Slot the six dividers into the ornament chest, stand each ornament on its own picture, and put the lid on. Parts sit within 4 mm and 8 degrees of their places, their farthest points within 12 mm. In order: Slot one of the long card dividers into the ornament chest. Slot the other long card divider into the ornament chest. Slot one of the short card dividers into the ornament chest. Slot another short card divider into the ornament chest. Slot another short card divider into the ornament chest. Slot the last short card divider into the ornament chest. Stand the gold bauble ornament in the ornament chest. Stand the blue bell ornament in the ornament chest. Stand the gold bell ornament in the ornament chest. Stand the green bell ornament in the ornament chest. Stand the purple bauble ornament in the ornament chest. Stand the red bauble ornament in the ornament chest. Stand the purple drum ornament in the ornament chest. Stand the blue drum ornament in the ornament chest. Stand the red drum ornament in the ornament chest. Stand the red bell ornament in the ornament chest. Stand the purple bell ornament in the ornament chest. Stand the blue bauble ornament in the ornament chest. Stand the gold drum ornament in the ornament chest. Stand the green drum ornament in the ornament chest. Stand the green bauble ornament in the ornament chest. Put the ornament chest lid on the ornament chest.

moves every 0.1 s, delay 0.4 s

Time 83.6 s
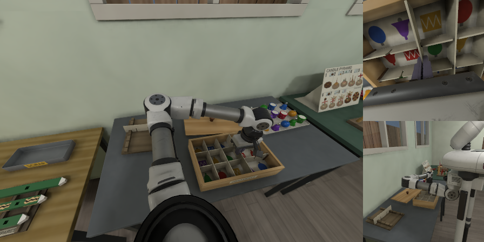C544 R565633331501600502402501479002e475568337

R500500500
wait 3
R500500500500500500514
hold
hold
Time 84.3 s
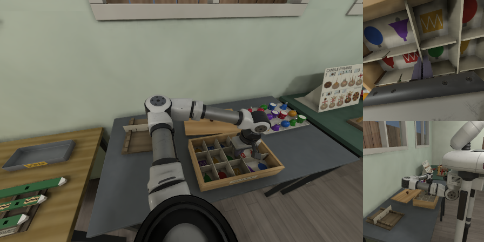C544 R565635331501600502402501479002e475569337

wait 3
R500498500
R500493500
R500486500
R500478500
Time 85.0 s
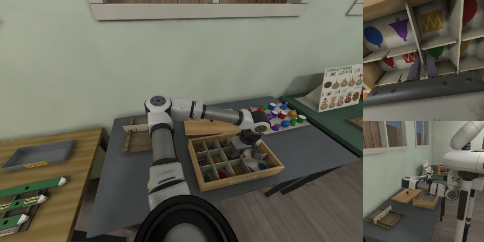C544 R565635331501600502402501479016e475569337

R497471501
R490464504
R479466508500498500503
R464478514500491500500
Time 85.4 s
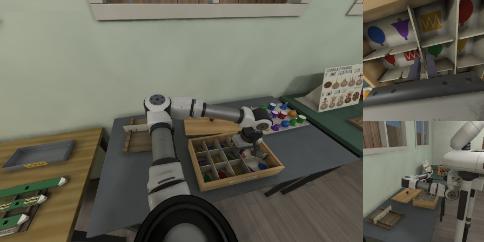C544 R565631331501600502402501479016e475567336

R453491518499485500504
R448498519499482500500
R447500519500480500500
R448500519500480500500
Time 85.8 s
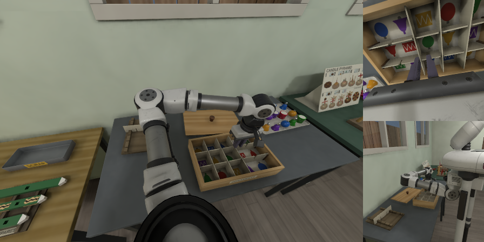C544 R559618333501600502403501477016e470561334

R448500519500480500504
R448501519500480501500
R448501519500480501500
R449500519500480500500
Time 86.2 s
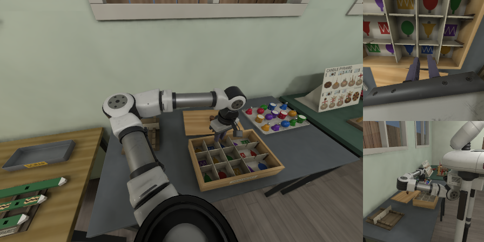C544 R537617341501600501412501452020e450560325

R448500519500480500503
R448500519500480500500
R448500519499480500500
R449500519499480500500
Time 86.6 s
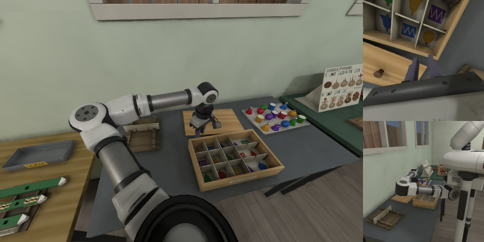C544 R516617349500600501430501429024e435560313

R449500519500480501504
R449500519500480501500e488505483
R449500519500480501500e490504485
R449501519500481500500
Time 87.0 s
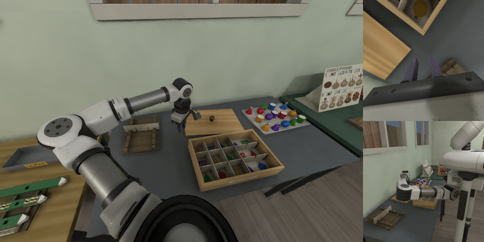C544 R494617358501600500454501411027e425561301

R448500519500481501503
R448500518500480501500
R449500518501481501500
R451502518501486500500
